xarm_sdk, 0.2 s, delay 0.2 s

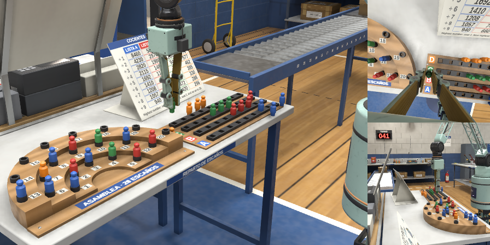R 639 312 970, 0 -2 -100, 0 -100 2, 20. Base. Camera -308 1374 1487, 59 -71 -39, -76 -64 0
arm.set_servo_cartesian([638.7, 311.5, 970.4, 178.9, 0.2, 0.0])
arm.set_gripper_position(98)
base.move(0.0, 0.0, 0.0)

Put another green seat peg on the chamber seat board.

arm.set_servo_cartesian([648.2, 412.7, 983.8, 180.1, 0.1, 0.1])
arm.set_gripper_position(53)
base.move(0.0, 0.1, 0.0)
